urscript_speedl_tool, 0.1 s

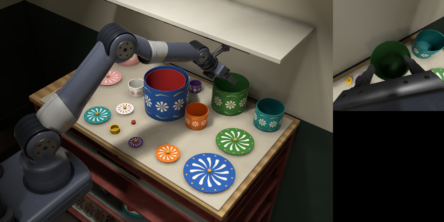R 235 869 1268, 57 72 39, 59 -3 -80, 85. Base. Camera 1038, 0 64 77, 100 0 0

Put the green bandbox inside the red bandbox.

speedl(in_tool([0.013, 0.007, 0.066, -0.01, 0.06, 0.09]), a=5)
rq_move(58)
set_base([0.000, 0.000, 0.00])
